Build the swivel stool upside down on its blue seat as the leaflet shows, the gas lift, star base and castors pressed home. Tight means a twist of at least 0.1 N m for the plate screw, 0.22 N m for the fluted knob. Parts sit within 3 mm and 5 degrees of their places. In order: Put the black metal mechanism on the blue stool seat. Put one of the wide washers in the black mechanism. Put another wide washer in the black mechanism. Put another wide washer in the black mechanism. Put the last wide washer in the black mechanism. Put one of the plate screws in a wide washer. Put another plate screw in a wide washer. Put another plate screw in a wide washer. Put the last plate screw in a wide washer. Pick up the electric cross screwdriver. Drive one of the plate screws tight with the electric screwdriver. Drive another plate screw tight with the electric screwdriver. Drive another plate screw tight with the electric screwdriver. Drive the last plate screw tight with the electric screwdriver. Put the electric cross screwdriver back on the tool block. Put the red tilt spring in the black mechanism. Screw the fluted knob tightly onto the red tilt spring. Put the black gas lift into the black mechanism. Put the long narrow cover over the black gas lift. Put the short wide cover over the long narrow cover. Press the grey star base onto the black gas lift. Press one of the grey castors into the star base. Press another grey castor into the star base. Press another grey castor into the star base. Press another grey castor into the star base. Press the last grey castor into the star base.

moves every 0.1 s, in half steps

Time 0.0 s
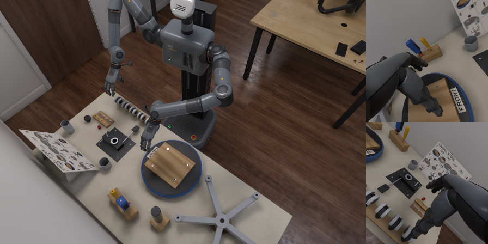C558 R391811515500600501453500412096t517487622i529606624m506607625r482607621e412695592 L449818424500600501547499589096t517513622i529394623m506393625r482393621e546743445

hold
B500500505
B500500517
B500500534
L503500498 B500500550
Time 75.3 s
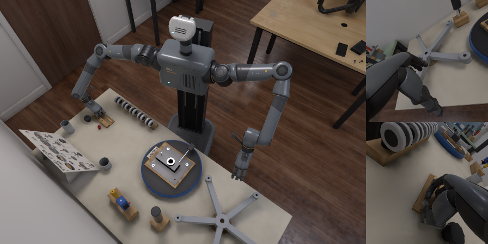C558 R346877513500600502579501439005t517531607i525562608m506544575r487540566e379764546 L571831388499600501532499595096t517513622i529394623m506393625r482393621e617727467

R500502500i500496500
Rt500501500i500496500
Rt500497500i500501500
Rt500499499i500499499m500500499
Rt500501499i500498499m500500497r500500497
Rt500503499i500496499
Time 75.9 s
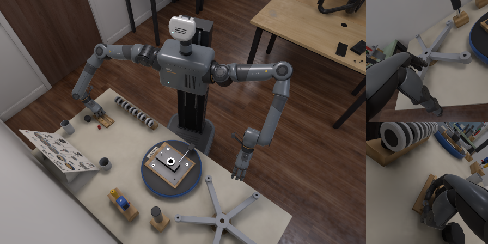C558 R346877512500600502579501439004t518531607i525559608m506544574r487540566e379764546 L571831388500600501532499595096t517513622i529394623m506393625r482393621e617727467

Rm500500497r500500497
Rm500500497r500500497
Rm500500497r500500497
Rt501504499i500497499m500500497r500500497
R500496500m500500497r500501497
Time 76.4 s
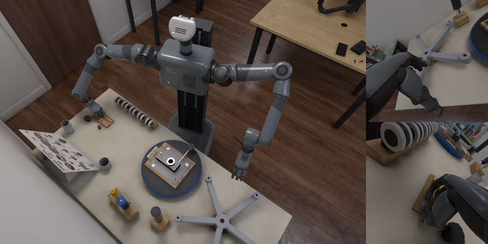C558 R346877512500600502579501439003t517531607i525559608m506544569r487540561e379764546 L571831388499600501532499595096t517513622i529394623m506393625r482393621e617727467

R500488500
R500476500m500501498e501484512
R500464500
R513460484
R536462452
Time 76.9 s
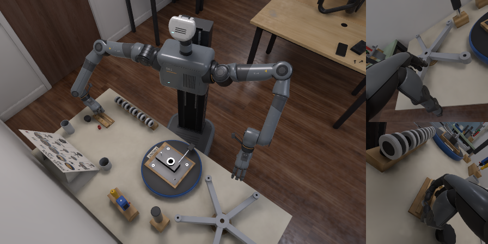C558 R347870511500600502579501439003t518532607i525559609m506545566r487541559e378757548 L571831388500600501532499595096t517513622i529394623m506393625r482393621e617727467

R553470429
R562478416
R566486411499500498500 L501500502
R566488411
R565490414 L500500500
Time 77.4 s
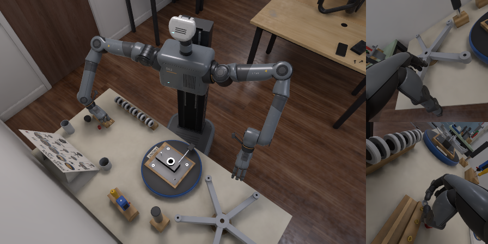C558 R364865488500600502579501439003t518532607i525559609m506545566r487541559e377751545 L571831388500600501532499595096t517513622i529394623m506393625r482393621e617726467

R565490414 L499500498
R567490412498500501500
R567488412
R569490416e494522473
R570490417e493522468
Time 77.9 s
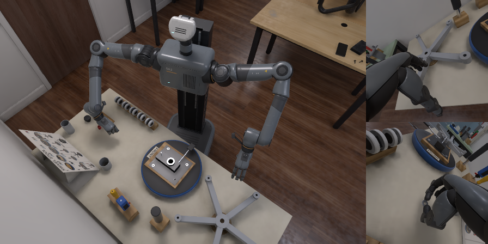C558 R382862464500600502579502439003t518532607i525559609m506545566r487541559e376755539 L571831388500600501532499595096t517513622i529394623m506393625r482393621e617726467

R572488416
R574488420
R575490421
R578490422
R582488424
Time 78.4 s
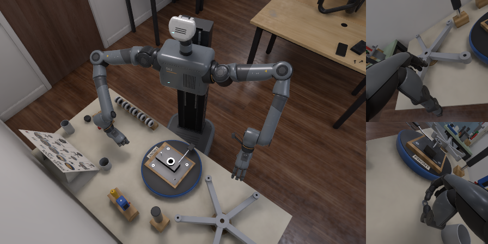C558 R402860442499600502579502439003t518532607i525559609m506545566r487541559e375766529 L571831388500600501532499595096t517513622i529394623m506393625r482393621e617727467

R581490427
R582490429497500499500
R584490432
R586490434e518538437
R588490434
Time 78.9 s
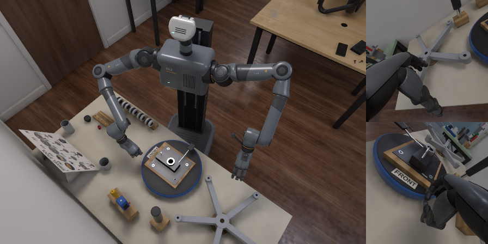C558 R425857421499600501579501439003t518532607i525559609m506545566r487541559e379778513 L571831388500600501532499595096t517513622i529394623m506393625r482393621e617727467

R588488437
R590490440
R591490442
R593490441
R593490441
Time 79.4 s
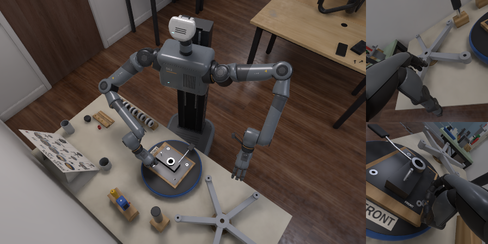C558 R449855404499600501579501439003t518532607i525559609m506545566r487541559e389788493 L571831388500600501532499595096t517513622i529394623m506393625r482393621e617727467

R594490442
R592490444
R592492444t500503499i500496498m500500499r500501499
R589496443
R586506445
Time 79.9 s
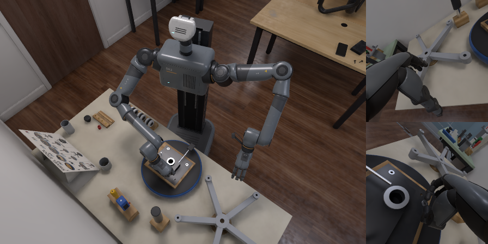C558 R475853388499600501579502439004t517532607i525558608m506545565r487542558e407792474 L571831388500600501532499595096t517513622i529394623m506393625r482393621e617727467

R564518460
R531530482
R505534497e513506498
R497530502e504504502
R496518501
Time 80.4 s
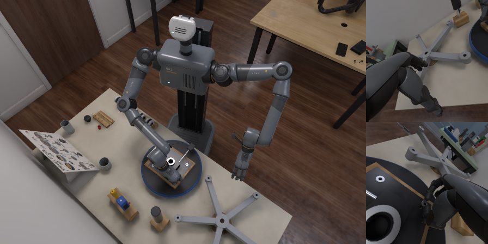C558 R483860382499600501579501439004t517531607i525558608m506545565r487542558e417793468 L571831388500600501532499595096t517513622i529394623m506393625r482393621e617726467

hold
R500502500
hold
hold
R500506500
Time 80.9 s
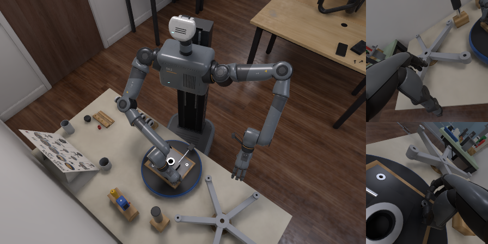C558 R483861382499600501579501439004t517531607i525558608m506545565r487542558e417793468 L571831388500600501532499595096t517513622i529394623m506393625r482393621e617727467

R501512497 L501500502
R501512497
R500510500
R500510500
R500508500
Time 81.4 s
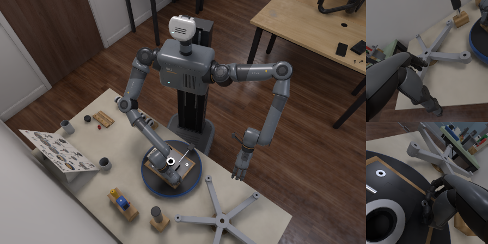C558 R483864382499600501579501439004t517531607i525558608m506545565r487542558e418794468 L571831388500600501532499595096t517513622i529394623m506393625r482393621e617726467

hold
L499500498
R498500501
hold
Ri500497499
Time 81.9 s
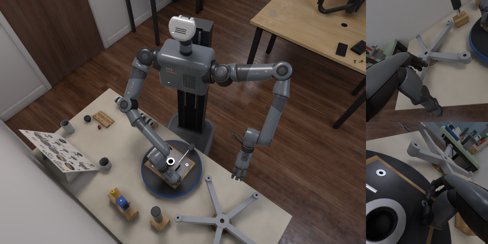C558 R483864382499600501579501439004t517531607i525558608m506545565r487542558e418794468 L571831388499600501532499595096t517513622i529394623m506393625r482393621e617727467

Rt500501500i500499500
Rt500499500i500501500
Rt500498500i500502500
Rt500497500i500503500
Rt500497500i500503500
Rt500496500i500504500
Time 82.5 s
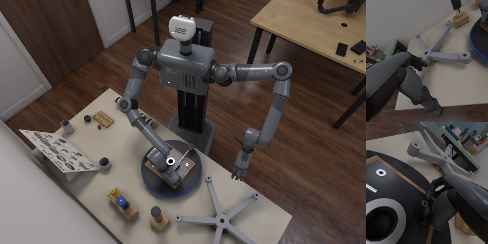C558 R483864382499600501579501439007t517530607i525561609m506545565r487542558e418794468 L571831388499600501532499595096t517513622i529394623m506393625r482393621e617727467

Rt500498500
hold
hold
R500486500t500502500i500499500m500499510r500498509
R498470501i500498500
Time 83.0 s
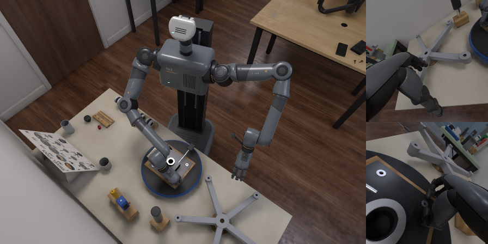C558 R483863382499600501579501439010t517527607i525564609m506544567r487541559e418794468 L571831388499600501532499595096t517513622i529394623m506393625r482393621e617727467

R482460509500498500500t501507498i500493497m500500505r500499505
R463458520500494500500t500501500i500500501m500501502r500500502
R436472533502492499500t500503499i500498499
R414488545502492499500t499498502i500503502m500500502 L498498501
R406500550500490500500t500499501r500500501
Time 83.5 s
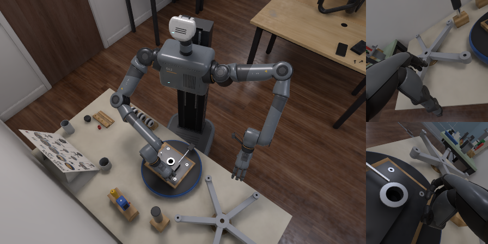C558 R473855387499600501582501442004t518532606i525560608m506544574r487540566e404791475 L571831388499600501532499595096t517513622i529394623m506393625r482393621e617727467

R403504550500490500500
R404506551502490499500
R406506550502492499500
R408506549502492499500e452474554 L501500502
R406506550502490499500e456470553
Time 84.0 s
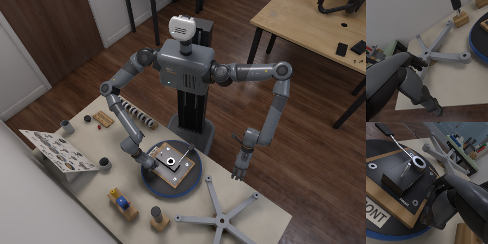C558 R445856403500600500587500450006t518530608i525562609m506544575r487540567e389786492 L571831388499600501532499595096t517513622i529394623m506393625r482393621e617726467

R407506555501490502500
R411506557501490502500
R413506560502492499500 L499500498
R412506563502492499500
R414506566500490500500
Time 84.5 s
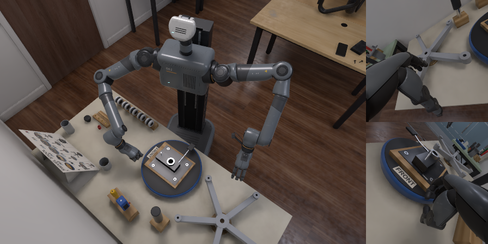C558 R420858420501600500591500458006t518530608i525562609m506544575r487540567e380779508 L571831388499600501532499595096t517513622i529394623m506393625r482393621e617726467

R418506569501490502500
R421506569503492501500e483466547
R421506572502492499500
R423506575502490499500
R428506579501490502500
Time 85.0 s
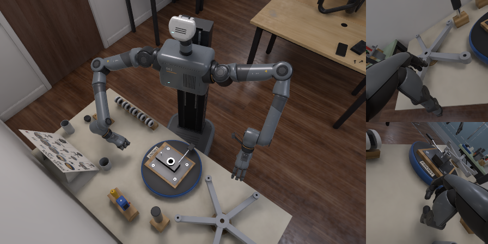C558 R398859440501600501594499466006t518530608i525562609m506544575r487540567e376770523 L571831388499600501532499595096t517513622i529394623m506393625r482393621e617726467

R431506580501492502500
R432506581502492499500
R433506583502490499500
R435506584500490500500e498464530
R435506584501492502500
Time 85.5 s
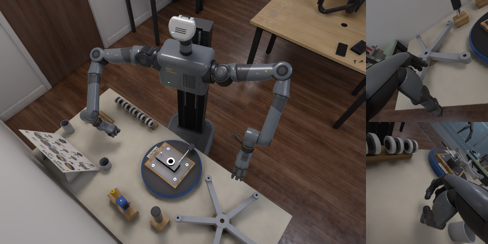C558 R380860463501600500597499474006t518530608i525562609m506544575r487540567e375761534 L571831388499600501532499595096t517513622i529394623m506393625r482393621e617726467

R435508584503492501500
R435510584502490499500
R436514581502490499500
R449528565500492500500
R467542544501494502500
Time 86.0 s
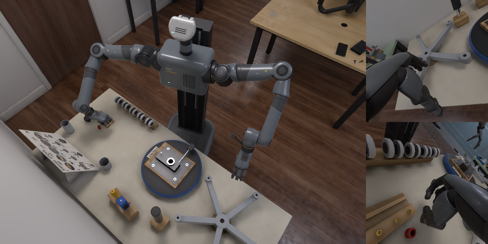C558 R364864485501600501598499482006t518530608i525562609m506544575r487540567e376759539 L571831388499600501532499595096t517513622i529394623m506393625r482393621e617727467

R486542522
R496534505501498502500 L503500501
R499518498
hold
R501500502500500500500 L498500501
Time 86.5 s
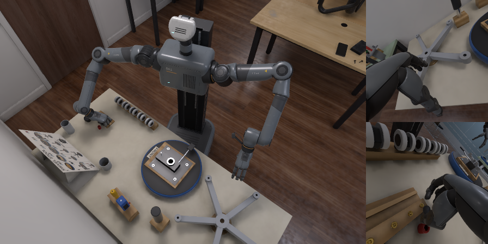C558 R362871488501600501599500484006t518530608i525562609m506544575r487540567e377765538 L571831388500600501532499595096t517513622i529394623m506393625r482393621e617726467

R501500502
hold
hold
R500500500
R500506500
R500516500
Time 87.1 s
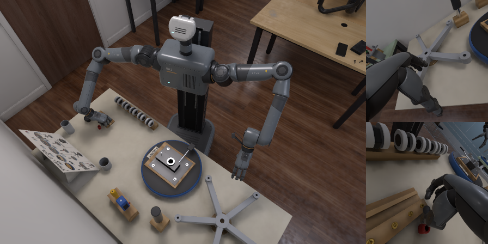C558 R362871488501600501599499484006t518530608i525562609m506544575r487540567e377765538 L571831388500600501532499595096t517513622i529394623m506393625r482393621e617726467

R500520500
R500518500
R500516500501500502500
R502514499
R500510500
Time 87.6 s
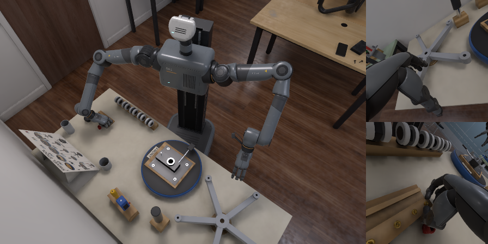C558 R362876488500600502599500484006t518530607i525562609m506544575r487540567e377769536 L571831388499600501532499595096t517513622i529394623m506393625r482393621e617726467

hold
hold
hold
Rt500505500i500495500
hold
hold
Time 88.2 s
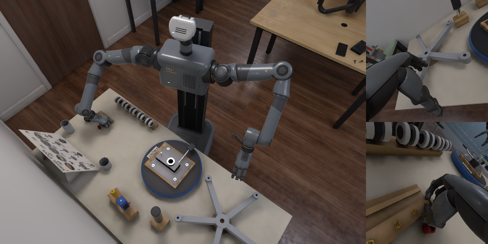C558 R362877488500600502599500484001t518534607i525559608m506544575r487540567e377770536 L571831388499600501532499595096t517513622i529394623m506393625r482393621e617726467

Ri500496501
Rt500498500i500499500m500500499r500500499
Rm500500498r500500498
R498504501t500501500i500499500m500500497r500500497
Rt500501500i500499500
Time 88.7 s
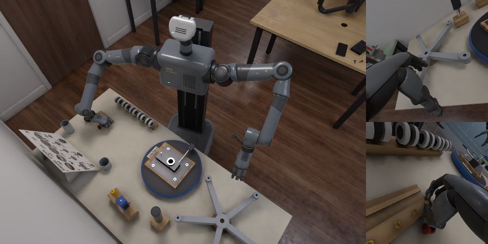C558 R362877488500600502599500484001t518534607i525557608m506544573r487540564e377770536 L571831388499600501532499595096t517513622i529394623m506393625r482393621e617726467

hold
hold
R500494500m500500499
R500484500
R500472500
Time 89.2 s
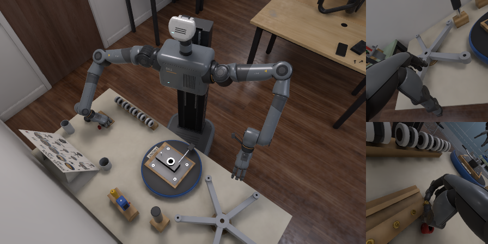C558 R362875488500600502599500484001t517534607i525557609m506544571r487540564e377768537 L571831388500600501532499595096t517513622i529394623m506393625r482393621e617726467

R506464498e494464506
R532460486500498500500m500500501e493458504
R559460470500496500500e495458503
R582468460502496499500r500500501
R591476456500496500500
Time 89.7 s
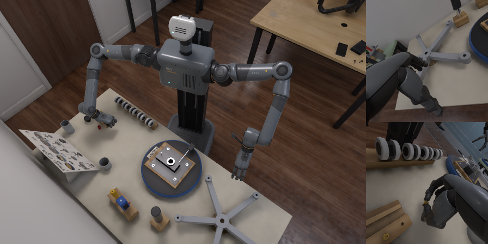C558 R376865481500600502599500487001t517534607i525557609m506544572r487540564e376758538 L571831388499600501532499595096t517513622i529394623m506393625r482393621e617726467

R595480456499494498500
R595482456
R595484456500496500500
R595484456500496500500
R596484453499496498500
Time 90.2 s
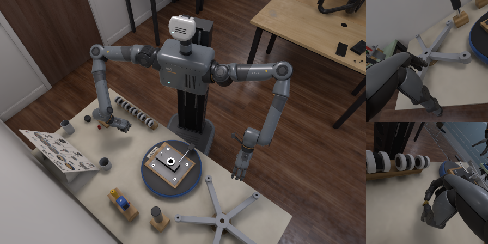C558 R399861469500600502600500491001t517534607i525557609m506544572r487540565e375759536 L571831388500600501532499595096t517513622i529394623m506393625r482393621e617726467

R596484453499494498500m500500501
R594484454e499528469
R595484456500496500500
R595482456500496500500
R595484456499496498500
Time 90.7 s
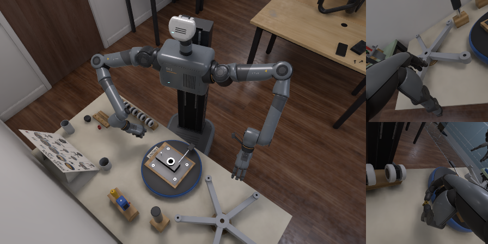C558 R426856456500600503600500495001t517534607i525557609m506544573r487540565e376769527 L571831388500600501532499595096t517513622i529394623m506393625r482393621e617726467

R594484454497496499500
R595484456497494499500
R595484456500494500500
R594484454500496500500
R594486454499496498500
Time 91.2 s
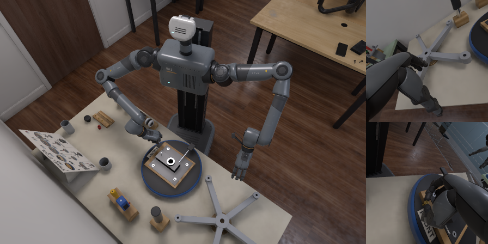C558 R452852443500600502600500500001t517534607i525557609m506544573r487540565e381783510 L571831388500600501532499595096t517513622i529394623m506393625r482393621e617726467

R594488457499496498500
R589498457500496500500
R578508462500496500500
R546520479
R514530493497498499500
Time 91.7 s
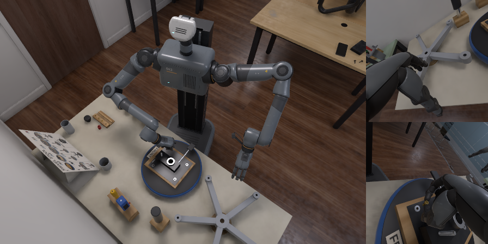C558 R473853432499600502600501504001t517534607i525557609m506544573r487540565e392792494 L571831388499600501532499595096t517513622i529394623m506393625r482393621e617726467

R499530503
R497524502
hold
R500504500
hold
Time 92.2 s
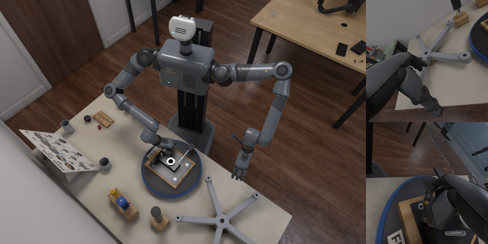C558 R473858432500600501600500504001t517534607i525557609m506544573r487540565e393794494 L571831388499600501532499595096t517513622i529394623m506393625r482393621e617726467

hold
R498504501
R500510500
R500510500
R500508500
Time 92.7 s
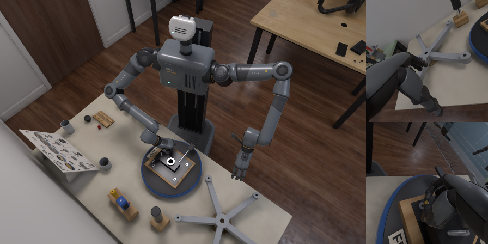C558 R473860433500600501600500504001t517534607i525557609m506544573r487540565e394795494 L571831388499600501532499595096t517513622i529394623m506393625r482393621e617726467

hold
R500502500
hold
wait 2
R500502500
R500504500
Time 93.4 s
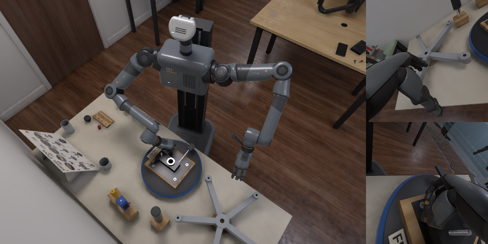C558 R473861432500600501600500504001t517534607i525557609m506544573r487540565e394795494 L571831388499600501532499595096t517513622i529394623m506393625r482393621e617726467

R502506499
hold
R498504501
hold
hold
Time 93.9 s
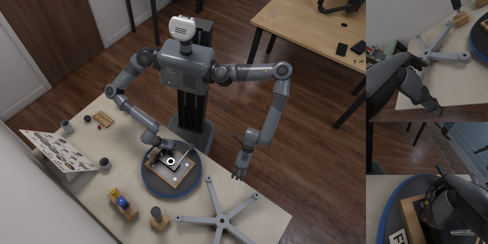C558 R473862433500600501600500504001t517534607i525557609m506544573r487540565e394795494 L571831388499600501532499595096t517513622i529394623m506393625r482393621e617726467

hold
R502502499
R502506499
R502508499
R501506502
